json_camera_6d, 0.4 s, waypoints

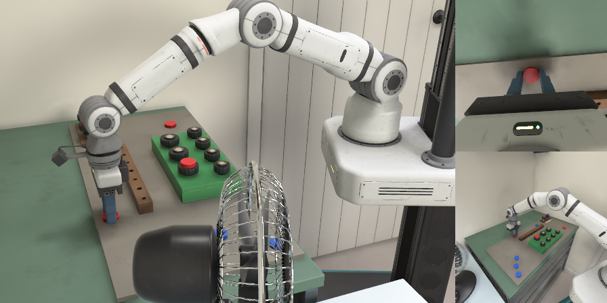R -253 131 1142, -1 90 44, -36 -42 83, 34. Camera 658, 1 -89 -45
{"arm": {"position": [-0.253, 0.131, 1.142], "rotation": [-0.934, 0.148, -0.326, -0.358, -0.420, 0.834], "gripper": 0.034}}

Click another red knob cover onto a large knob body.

{"arm": {"position": [-0.243, 0.102, 1.145], "rotation": [-0.934, 0.149, -0.326, -0.358, -0.420, 0.834], "gripper": 0.022}}
